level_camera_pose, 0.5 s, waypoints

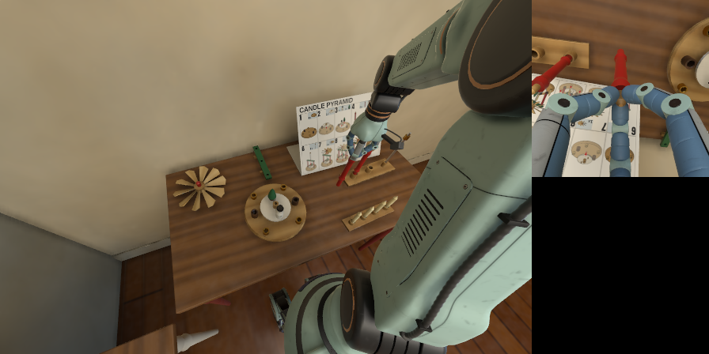R 289 468 424, 1 100 0, -100 1 2, 4, tips 0 -10 146, 10 5 146, -9 5 146. Base. Camera 725, 0 82 58, 100 0 0
R572617356501600500400501502004t500500500i500500500m500500500 B500500500

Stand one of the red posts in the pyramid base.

R532617344501600499400500494000t500511493i484491489m516492489
